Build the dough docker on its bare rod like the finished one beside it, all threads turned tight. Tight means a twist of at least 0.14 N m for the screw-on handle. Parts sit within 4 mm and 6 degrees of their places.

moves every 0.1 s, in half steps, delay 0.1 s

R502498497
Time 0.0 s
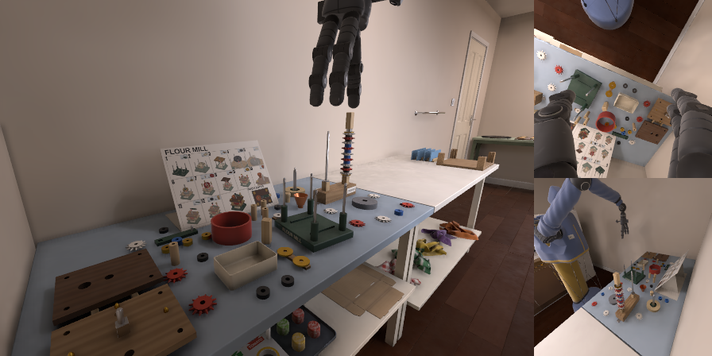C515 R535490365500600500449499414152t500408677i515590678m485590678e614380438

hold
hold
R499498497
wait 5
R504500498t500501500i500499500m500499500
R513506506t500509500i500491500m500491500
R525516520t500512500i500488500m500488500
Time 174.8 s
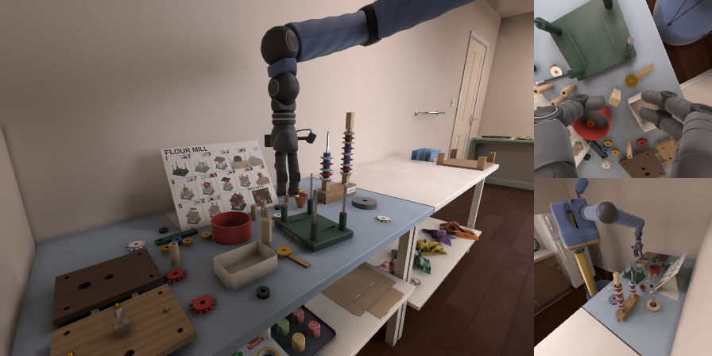C515 R510550406501600500514500401051t500463661i515536662m485536662e584431476

R433528410501462503500e410590458
R441524423502470501500
R450522432502474501500
R448524431500472500500e428544456
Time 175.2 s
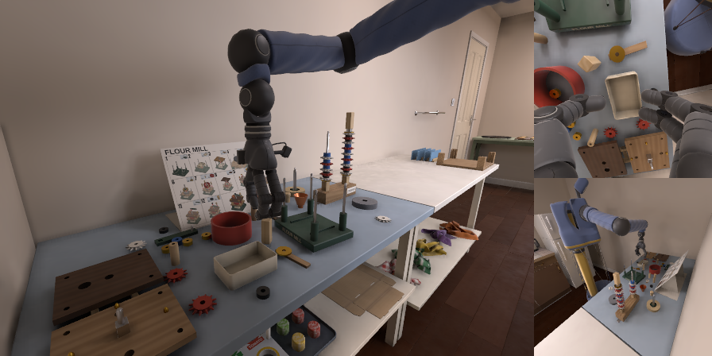C515 R495556388500600500541500409051t500463661i515536662m485536662e564452466

R443528427500472500500e420530450
R436530420501472503500e417530444
R432536415501472503500e418538436
R432538415501474503500e419536430
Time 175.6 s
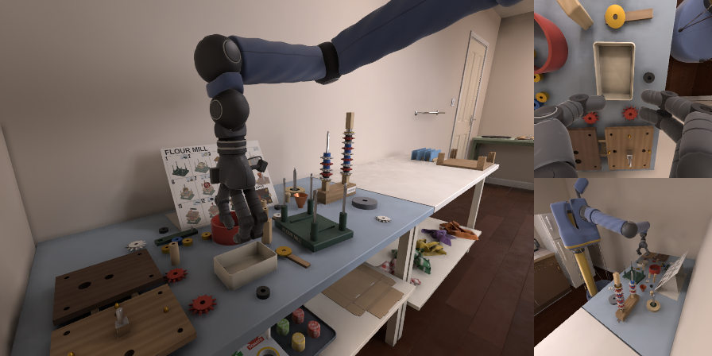C515 R480564370500600500561500421051t500463661i515536662m485536662e542463451

R441540423500478500500e426522435
R455540438499484502500e439500448
R474544463501490503500e461492468
R490544486501494503500e480492484
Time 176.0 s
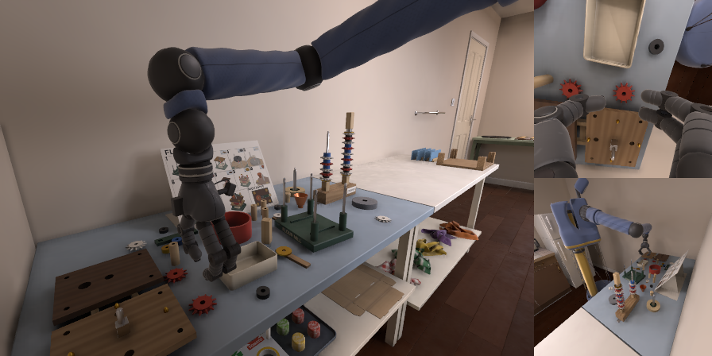C515 R468573355501600500572499431051t500463661i515536662m485536662e528464439

R499536497e492494494
R503526499e497498498
R504516498e497496498
R502510497e496490499
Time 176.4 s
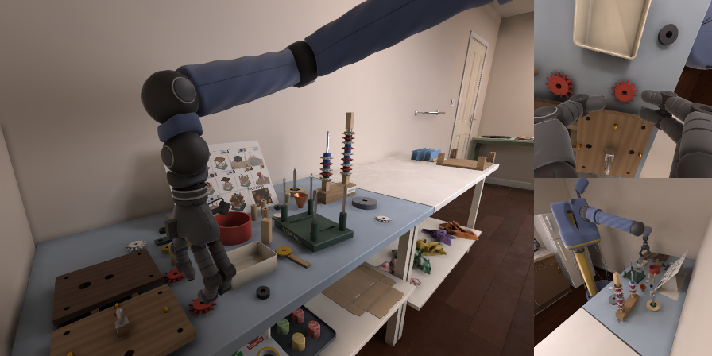C515 R467581354500600500573500432051t500463661i515536662m485536662e526463438

R502504497
R503500499
hold
hold
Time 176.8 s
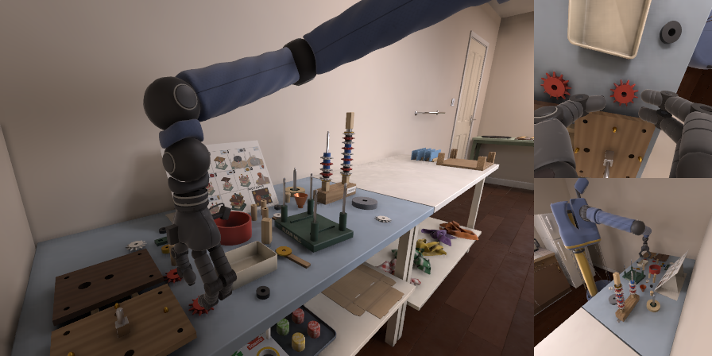C515 R467582354500600500573500432051t500463661i515536662m485536662e525462437

hold
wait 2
R506496499
hold
hold
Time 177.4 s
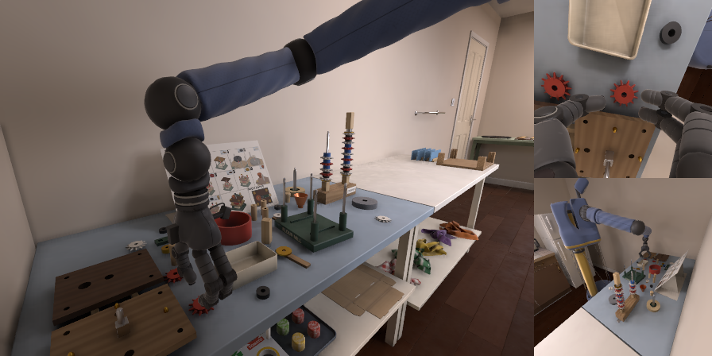C515 R468582354500600500573500432051t500463661i515536662m485536662e526462438

R501498498i500499499m500499499
R501508498t500501498i500499498
R504520498500498500500
R504528498m500500499
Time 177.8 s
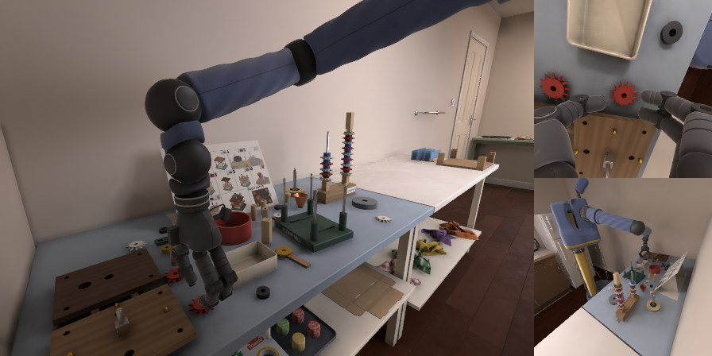C515 R468584354500600500574500432049t500463660i515535661m485535661e526463438

R504528498
R503524499
R503518499
R503510499500498500500
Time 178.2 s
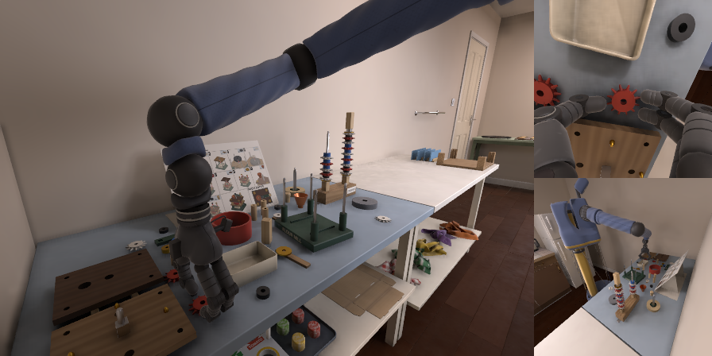C515 R468590354500600500574500433049t500464659i515535660m485535661e525465436

R503504499
hold
hold
Rt500504500i500496500m500496500
Rt500505500i500495500m500495500
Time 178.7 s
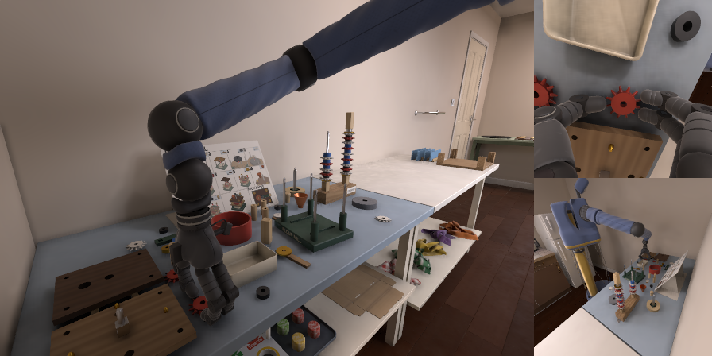C515 R468591354500600500575500433049t500464659i515535660m485535661e525466436

hold
Ri500495500m500494500
Ri500494499m500494499
Rt500505498i500497498m500497498
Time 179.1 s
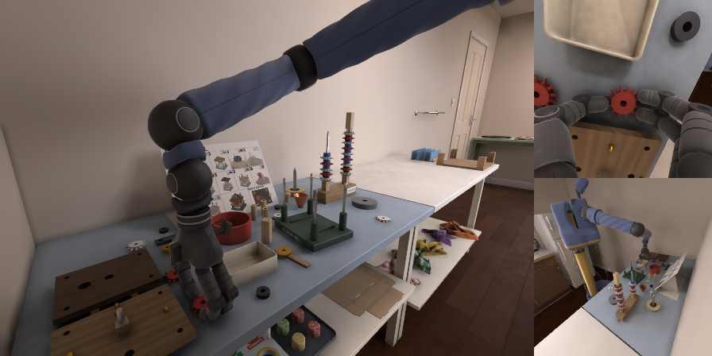C515 R468591354500600500575500433041t500467659i515531661m485531661e525466436

Rt500506498i500498498m500498498
Ri500499499m500499499
hold
Ri500498500
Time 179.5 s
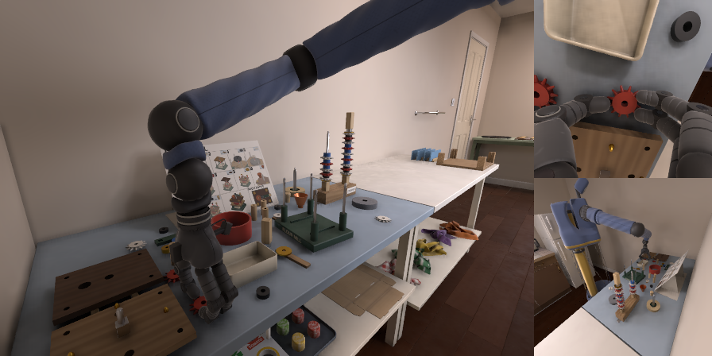C515 R468591354500600500575500433036t500470658i515529659m485529659e525466436

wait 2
R501496498
R501494498
R501492498
R504486498
R504468498
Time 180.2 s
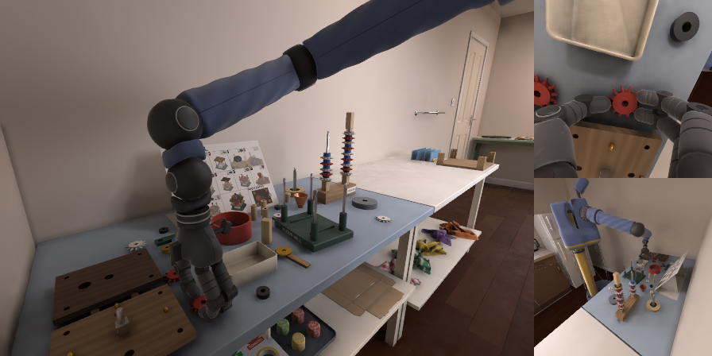C515 R468591354500600500575500433036t500470658i515529660m485529660e525466436

R501450498
R501440498
R503438499e500470510
R513442513500504500500e506456519
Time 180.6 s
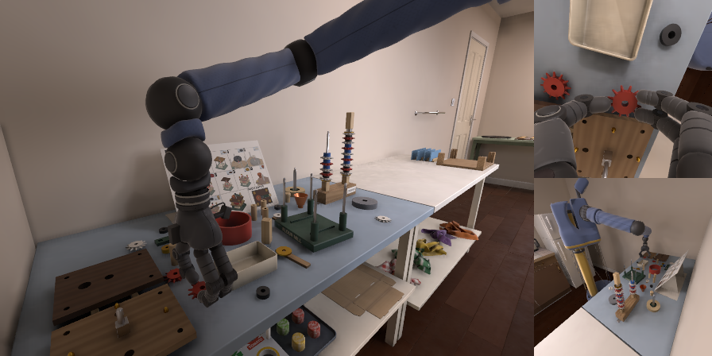C515 R468581354500600500575500433036t500470658i515529660m485529660e526463438

R525446531500510500500e521448534
R543450554500514500500
R556452570500518500500
R568454585501524498500
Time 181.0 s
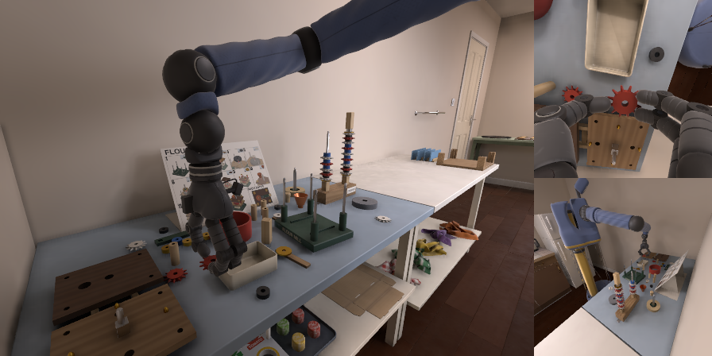C515 R474570363499600500569500428036t500470658i515529660m485529660e531453445

R572456593501528498500
R574456597500532500500
R575456595498534499500
R568460588499532497500
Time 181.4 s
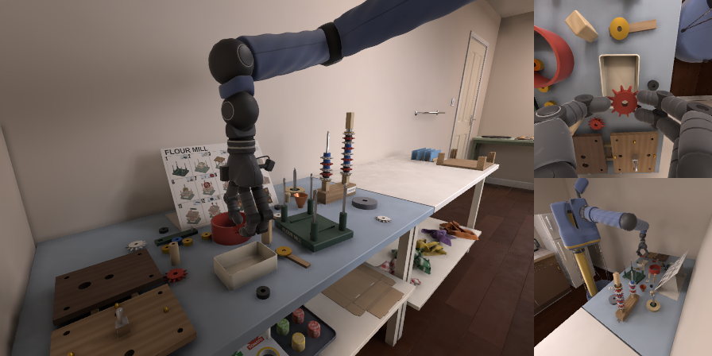C515 R491560386499600500549500413036t500470658i515529660m485529660e557443464

R561464581501530498500
R558464581501532498500
R564460590501536498500
R571456597500540500500
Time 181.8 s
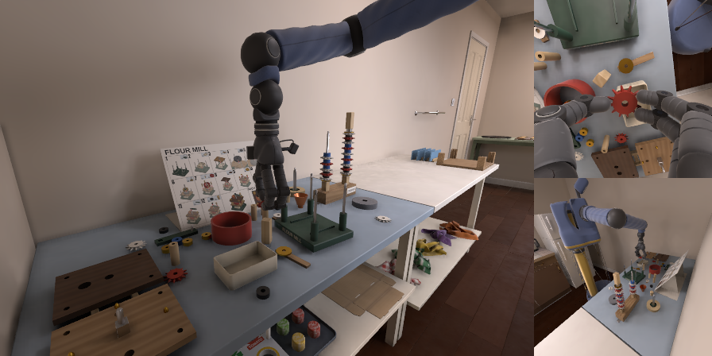C515 R502554402500600500530500405036t500470658i515529660m485529660e573437472

R574454601500544500500
R572454600501544498500
R569454601501544498500
R569454601498544499500e624460510
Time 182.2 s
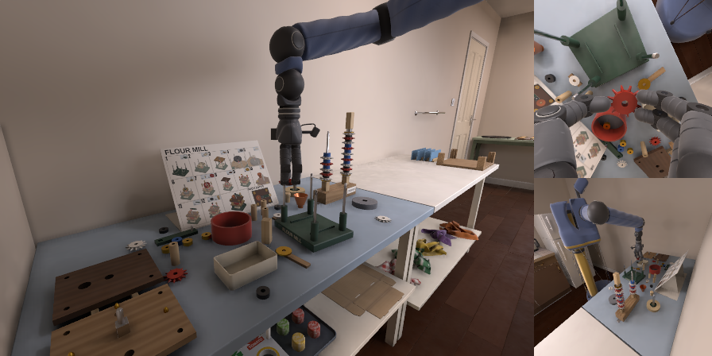C515 R517544423499600500499500400036t500470658i515529660m485529660e599426479

R568452602500544500500
R568452602500544500500
R565452603501544498500
R563450603501542498500e594472490
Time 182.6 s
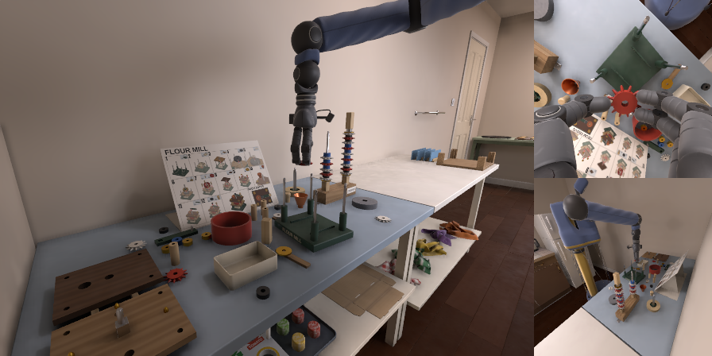C515 R531535446499600499466499406036t500470658i515529660m485529660e625417480

R561448602501542498500e591476487
R560446604501540498500e582482486
R557444604501538498500
R554444605500536500500
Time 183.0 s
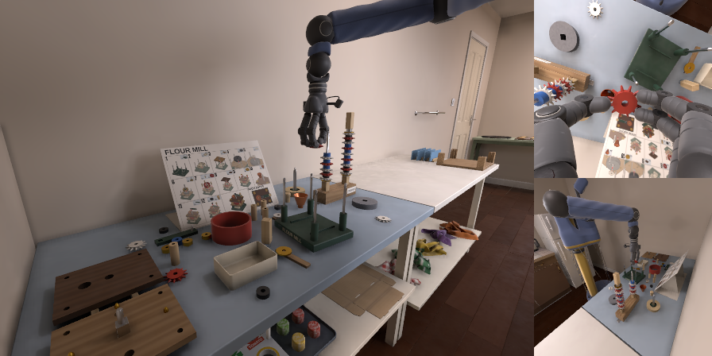C515 R544524468500600499440499420036t500470658i515529660m485529660e646411478

R550442604502536501500
R547440605503532499500e538484487
R544440603501528498500e523490491
R538444596501524498500
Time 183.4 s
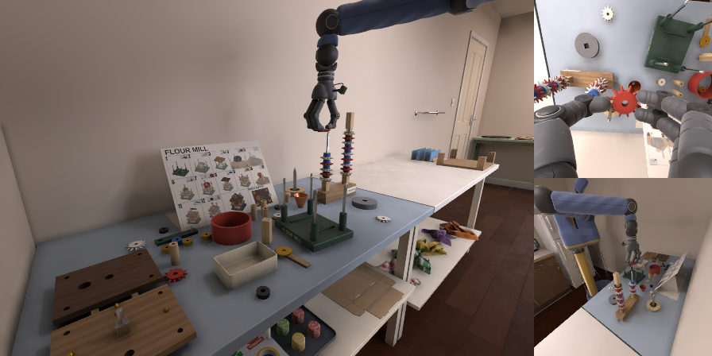C515 R555512491499600499422499438036t500470658i515529660m485529660e659406474

R532448585503520499500
R525458566503516499500
R517470543e488466497
R507482524501504498500e481458496
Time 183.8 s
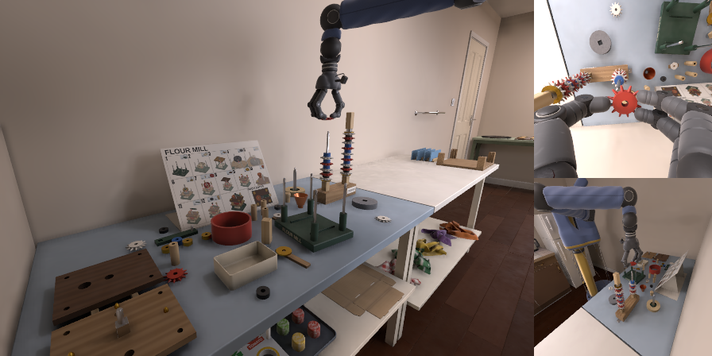C515 R561502509499600499414499449036t500470658i515529660m485529660e662400472

R504488512e481462496
R500492507e482472498
Re484478499
Re486484500
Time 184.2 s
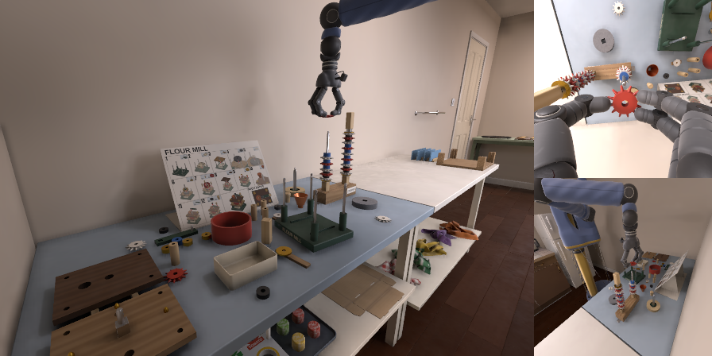C515 R562501512500600500413500450036t500470658i515529660m485529660e661394471

R502498497
hold
R501496498
hold
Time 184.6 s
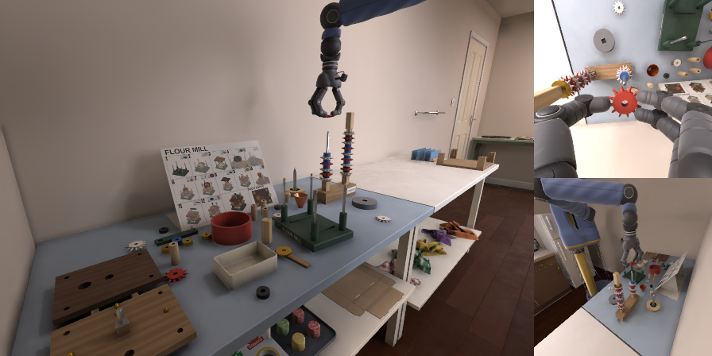C515 R562501512500600500413500450036t500470658i515529660m485529660e660391470

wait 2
R498498496
hold
R498498496
hold
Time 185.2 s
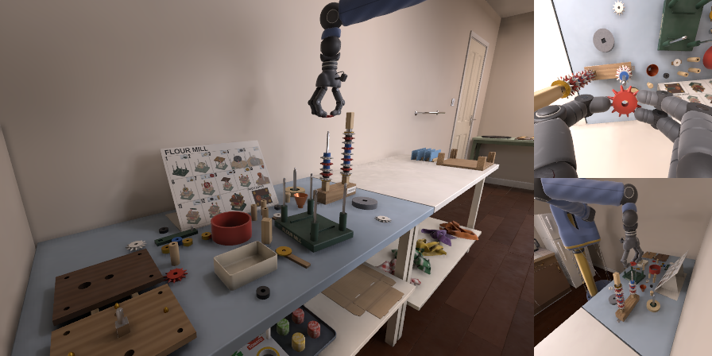C515 R562501512500600500413500450036t500470658i515529660m485529660e660391470

hold
R502512494e488486499
R504528491e485476497
R506538487502500501500e483472496
R505542486501500503500e485478497
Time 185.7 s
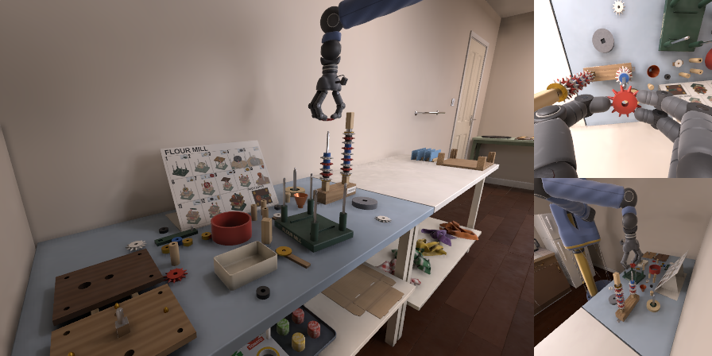C515 R562505511500600500413500450036t500470658i515529660m485529660e659388469

R506540487e487492501
R506534492
R502526494
R501522496
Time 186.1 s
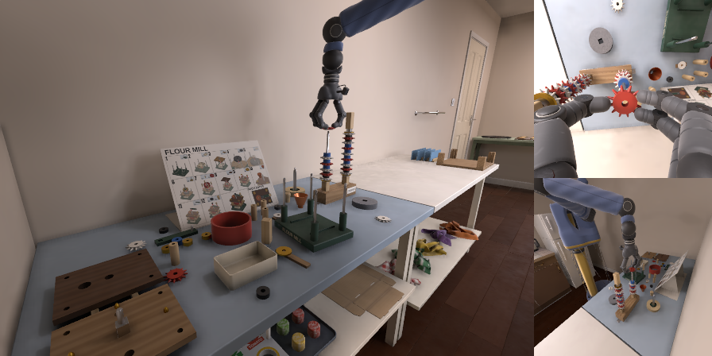C515 R563514509499600500413499450036t500470658i515529660m485529660e657385469

R502524497
R501528496
R499540497
R499550497
